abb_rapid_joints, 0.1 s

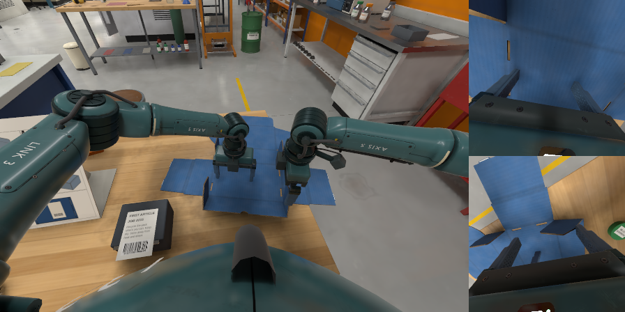R joints 78 37 -90 109 -106 85 -14, 426 -122 92, 8 -2 -100, -100 5 -8, 110. L joints 84 11 -110 73 -90 68 -120, 496 33 15, 0 0 -100, -4 -100 0, 104. Torso joints 422. Base. Head 4 47. Camera 105 6 530, 68 5 -73, 7 -100 0
T_ROB_R: MoveAbsJ [77.9,36.8,-90.4,109.0,-106.2,85.5,-14.3], vmax, fine, tool0;
T_ROB_R: g_MoveTo 109.9;
T_ROB_L: MoveAbsJ [83.5,11.1,-110.4,73.0,-89.8,67.7,-119.5], vmax, fine, tool0;
T_ROB_L: g_MoveTo 104.1;
Set_torso [422.2];
Set_base [0.0,0.0,0.0];
Set_head [4.0,46.9];

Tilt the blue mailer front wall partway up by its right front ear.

T_ROB_R: MoveAbsJ [79.1,35.4,-89.9,103.9,-107.1,84.7,-17.9], vmax, fine, tool0;
T_ROB_R: g_MoveTo 108.9;
T_ROB_L: MoveAbsJ [82.1,9.6,-111.5,70.6,-90.2,67.8,-120.2], vmax, fine, tool0;
T_ROB_L: g_MoveTo 104.9;
Set_torso [420.9];
Set_base [0.0,0.1,0.0];
